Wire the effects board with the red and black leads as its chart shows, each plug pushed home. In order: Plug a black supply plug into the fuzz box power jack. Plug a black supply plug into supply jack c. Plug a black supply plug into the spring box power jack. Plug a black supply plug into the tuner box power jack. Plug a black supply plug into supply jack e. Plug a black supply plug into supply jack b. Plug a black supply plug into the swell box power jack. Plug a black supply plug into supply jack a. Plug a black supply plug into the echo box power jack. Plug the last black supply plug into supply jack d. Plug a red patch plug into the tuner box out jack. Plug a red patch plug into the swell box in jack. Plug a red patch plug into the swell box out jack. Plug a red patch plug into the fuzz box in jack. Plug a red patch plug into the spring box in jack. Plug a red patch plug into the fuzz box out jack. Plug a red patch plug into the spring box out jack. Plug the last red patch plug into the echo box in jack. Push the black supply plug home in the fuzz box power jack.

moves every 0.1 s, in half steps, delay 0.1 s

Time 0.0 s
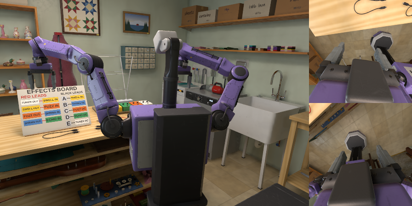C515 R541555555500600500598500520094e611530520 L353555518500600500598500520094e427518482

hold
L509500501
L525500504
L554498509
L587498512e585474502
L622498517e616472500
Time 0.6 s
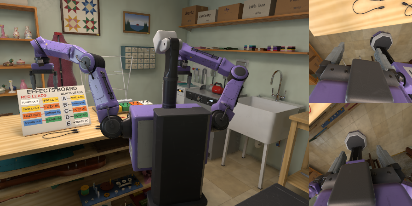C515 R541555556500600500598500520094e611530520 L357555519500600500598500520094e430517482

L649498520e635476493
L665498523e641482485
L669498524e638492477
L667500523e631502474
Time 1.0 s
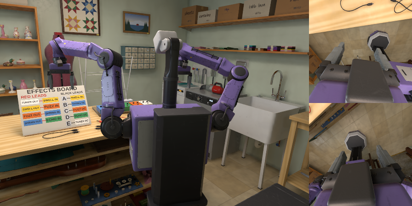C515 R541556556500600500598500520094e611530520 L379555523499600500598501520094e452512481

L624500516
L571500509
hold
hold
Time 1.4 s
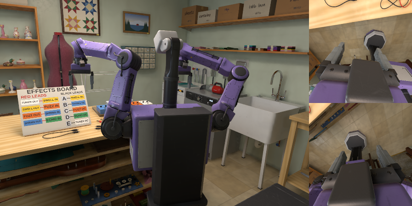C515 R541556556500600500598500520094e611530520 L402555526499600500598501520094e470513478

hold
hold
hold
L502500499
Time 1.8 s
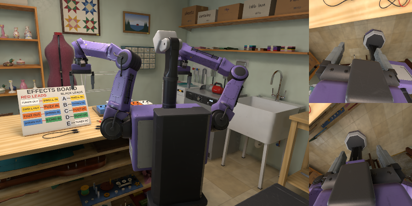C515 R541556556500600500598500520094e611530520 L402555526500600500598500520094e470513478

hold
R500494500 L497496499
R500484500e500484500 L500484500e500484500
R500468500e500468500 L500466500e500468500
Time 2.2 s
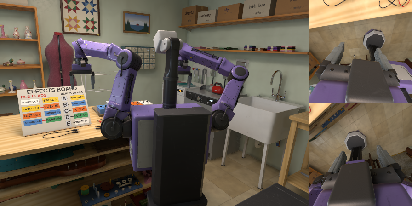C515 R541556556500600500598500520094e611530520 L403555526500600500598500520094e470513478

R499450498e499452498 L502450499e500452500
R499436498e497442497 L499438498e497446497
R499434498e496440495 L499436498e497444497
R500440500e497444499 L500442500e497446499
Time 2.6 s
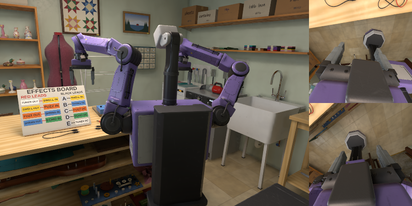C515 R541548556500600500598500520094e610523519 L403547526500600500598500520094e470506478

R500446500e499446498 L500446500e500448500
R500450500e500450500 L501450502e500448500
R500450500e502450499 L500450500e500448500
R500450500e501450502 L500448500e500448500
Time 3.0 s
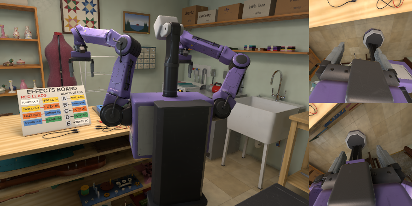C515 R541538555500600500598500520094e610514519 L403538526500600500598500520094e469497478

R500450500e503450501 L499450498e503448501
R500458500e506454504 L500458500e505448502
R500474500e506468504 L500474500e505462502
hold
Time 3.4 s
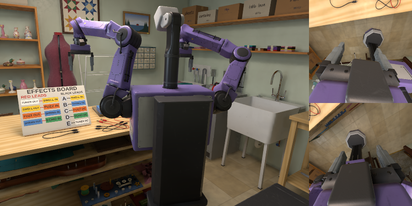C515 R541530555500600500598500520094e610505519 L403529526500600500598500520094e470488478

hold
hold
hold
hold
hold
